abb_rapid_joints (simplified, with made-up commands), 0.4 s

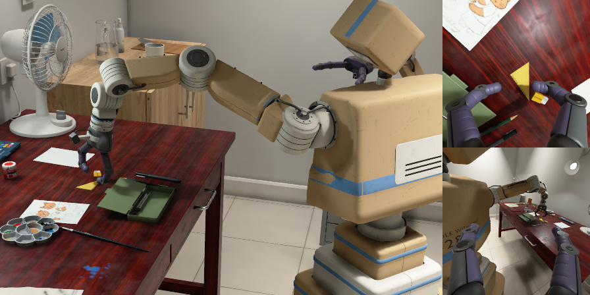R joints 64 34 -15 116 -68 40 164, 317 -73 252, -27 96 -7, 95 28 10, 126, tips 0 -74 146, 0 74 147. L joints 125 23 107 60 67 29 12, 425 653 32, 12 16 -98, 97 19 15, 47, tips 0 32 130, 0 -32 131. Torso joints 267. Camera -1170 1267 800, 78 -50 -37, -53 -85 3
T_ROB_R: MoveAbsJ [64.2,34.4,-14.8,116.3,-68.3,39.6,163.9], v10, fine, tool0;
T_ROB_R: g_MoveTo 126.1;
T_ROB_R: Set_thumb [0.0,-74.4,146.1];
T_ROB_R: Set_index [0.0,73.6,146.7];
T_ROB_L: MoveAbsJ [124.9,23.1,107.3,60.1,66.7,28.9,12.3], v10, fine, tool0;
T_ROB_L: g_MoveTo 47.3;
T_ROB_L: Set_thumb [0.0,32.1,130.3];
T_ROB_L: Set_index [0.0,-31.9,130.8];
Set_torso [266.9];

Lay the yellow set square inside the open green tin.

T_ROB_R: MoveAbsJ [64.3,34.4,-14.8,116.2,-68.4,39.7,163.9], v10, fine, tool0;
T_ROB_L: MoveAbsJ [120.6,42.3,144.4,30.3,49.0,67.4,8.9], v400, fine, tool0;
T_ROB_L: g_MoveTo 47.4;
T_ROB_L: Set_thumb [0.0,32.0,130.9];
T_ROB_L: Set_index [0.0,-31.7,131.0];
